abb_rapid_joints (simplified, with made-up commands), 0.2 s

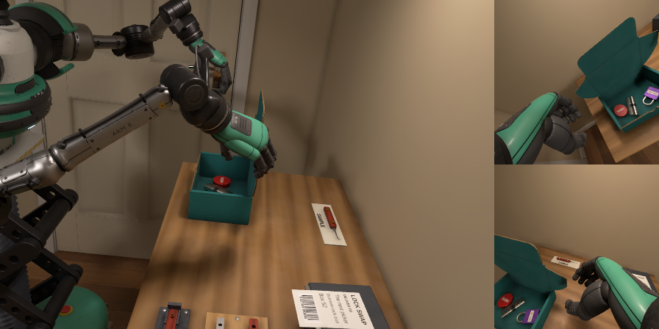R joints 68 52 -37 96 77 -70 42, 600 -195 214, 0 54 -84, 100 1 1, 39, tips 15 20 125, 21 74 126, 4 75 126, -13 75 122, -28 75 109. L joints 89 53 -58 117 64 -95 56, 506 166 227, 0 -1 -100, -100 0 0, 29, tips 15 -25 125, 21 -69 125, 4 -69 125, -12 -70 122, -27 -72 110. Torso joints 230. Base. Camera 567 -893 532, 5 90 -43, 99 0 12
T_ROB_R: MoveAbsJ [68.0,52.0,-37.4,95.8,76.5,-70.4,42.1], v10, fine, tool0;
T_ROB_R: g_MoveTo 39.4;
T_ROB_R: Set_thumb [15.1,20.1,124.6];
T_ROB_R: Set_index [21.2,74.5,126.0];
T_ROB_R: Set_middle [3.6,74.6,125.9];
T_ROB_R: Set_ring [-12.7,75.4,121.8];
T_ROB_R: Set_little [-27.8,74.6,109.4];
T_ROB_L: MoveAbsJ [89.4,52.7,-58.1,117.3,63.9,-95.2,55.9], v10, fine, tool0;
T_ROB_L: g_MoveTo 29.5;
T_ROB_L: Set_thumb [15.2,-24.6,124.5];
T_ROB_L: Set_index [20.9,-69.3,125.4];
T_ROB_L: Set_middle [4.2,-68.9,125.3];
T_ROB_L: Set_ring [-12.4,-70.0,121.7];
T_ROB_L: Set_little [-27.4,-71.9,109.5];
Set_torso [229.6];
Set_base [0.0,0.0,0.0];

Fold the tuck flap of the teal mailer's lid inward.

T_ROB_R: MoveAbsJ [71.7,45.4,-40.1,90.4,72.6,-70.6,42.6], v200, fine, tool0;
T_ROB_R: g_MoveTo 31.3;
T_ROB_R: Set_thumb [15.1,24.1,124.6];
T_ROB_R: Set_index [21.2,69.4,126.0];
T_ROB_R: Set_middle [3.6,69.6,125.9];
T_ROB_R: Set_ring [-12.7,70.4,121.8];
T_ROB_R: Set_little [-27.8,71.5,109.4];
T_ROB_L: MoveAbsJ [94.1,43.0,-58.6,107.2,62.6,-97.5,54.7], v300, fine, tool0;
T_ROB_L: g_MoveTo 29.4;
T_ROB_L: Set_index [20.9,-69.3,124.7];
T_ROB_L: Set_middle [4.2,-68.8,125.4];
T_ROB_L: Set_ring [-12.4,-69.5,121.7];
T_ROB_L: Set_little [-27.4,-72.4,109.5];
Set_base [-0.1,0.0,0.0];
